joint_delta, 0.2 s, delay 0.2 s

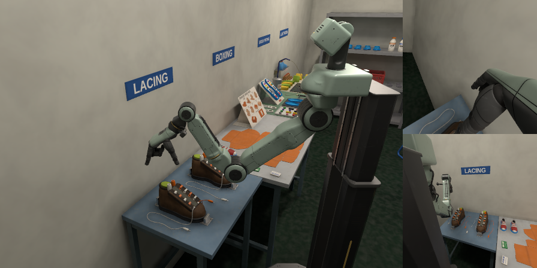R joints 4 43 106 3 -112 -2, 714 -19 353, 0 0 -100, 100 0 0, 81, tips 20 -13 147, 20 121 150, 8 53 89, -13 48 80. Torso joints 669. Base. Camera 508 1066 1002, 2 -90 -43, -100 -2 -1

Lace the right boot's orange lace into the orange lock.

R500507500500494500501t500500500i500504498m500500500r500500500 T485 B500500500
